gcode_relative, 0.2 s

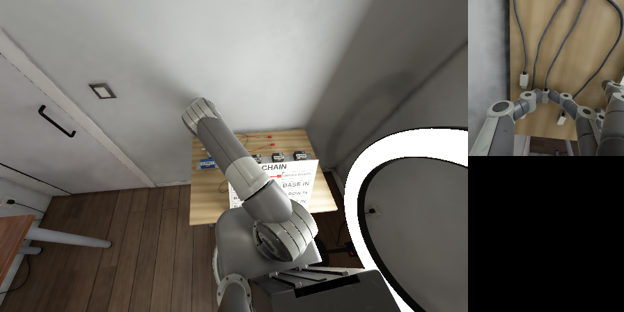R 707 158 23, 0 0 -100, -100 0 0, 8, tips 0 -18 175, 30 108 169, 0 13 177, -30 109 170. Base. Camera 8 144 940, 52 -10 -85, -19 -98 0

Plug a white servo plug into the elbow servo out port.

G91 G1 X-0.5 Y0.2 Z1.8 A0.0 B0.0 C0.0 S0.0
M100 (thumb) 0.0 6.1 -3.4
M100 (index) 0.0 -5.1 2.1
M100 (middle) 0.0 -8.4 -5.1
M100 (ring) 0.0 1.3 -0.6
